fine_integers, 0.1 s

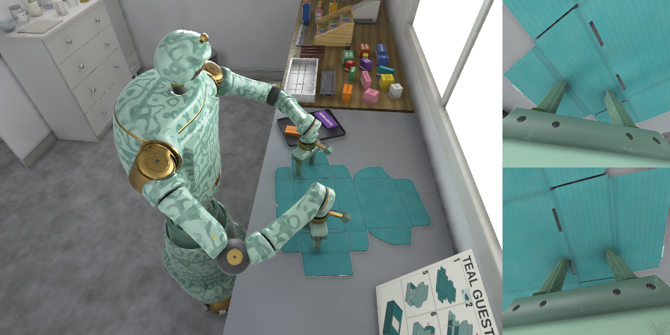R 536 -166 16, 1 1 -100, 22 -97 -1, 69. L 477 150 15, 0 0 -100, -56 -83 0, 71. Base. Camera 509 -737 927, -20 67 -72, 98 21 -7
53636,-16584,1558,-31099,-3510,-210,6898,47695,15004,1504,-30047,9141,52,7075,0,0,0

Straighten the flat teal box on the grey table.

51130,-16691,1310,-31121,-2138,-78,6898,47924,15241,1253,-29622,10462,35,7100,1,-2,-3
